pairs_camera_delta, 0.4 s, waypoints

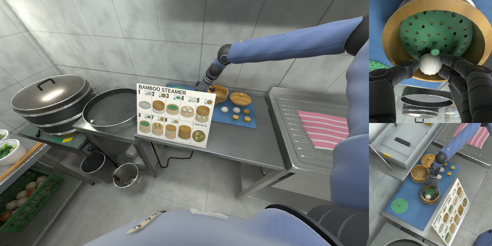R 57 -153 865, -44 55 71, -5 77 -64, 39, tips 0 -34 177, 15 28 178, -15 28 178. Base. Camera 619, 0 -66 -75

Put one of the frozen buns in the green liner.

position x=-2 y=+7 z=+8 rotation rx=-0.3 ry=+0.1 rz=+0.1 grip=-14 thumb thumb_x=+0 thumb_y=+8 thumb_z=-2 index index_x=+0 index_y=-8 index_z=-2 middle middle_x=+0 middle_y=-7 middle_z=-2 | base forward=+0 left=+1 turn_left=+0.0
